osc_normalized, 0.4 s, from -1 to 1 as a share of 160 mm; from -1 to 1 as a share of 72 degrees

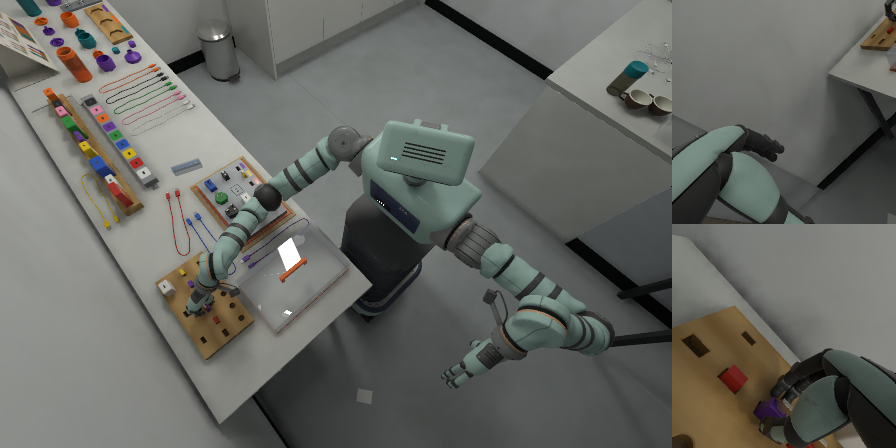R 716 -194 43, 0 0 -100, 100 -4 0, 19, tips 13 23 105, 20 55 105, 5 56 105. L 352 371 306, 0 0 -100, -100 0 0, 81, tips 13 10 103, 18 -89 104, 3 -90 105. Base. Camera 596 174 1019, -34 -28 -90, -72 69 6

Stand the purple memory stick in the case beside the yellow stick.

[0.000, 0.000, 0.000, 0.000, 0.000, 0.000, 0.83, 0.001, 0.031, 0.000, 0.000, -0.037, 0.000, 0.000, -0.030, 0.000, 0.000, 0.000, 0.000, 0.000, 0.000, 0.000, -1.00, 0.000, 0.000, 0.000, 0.000, 0.000, 0.000, 0.000, 0.000, 0.000, 0.000, 0.000, 0.000]
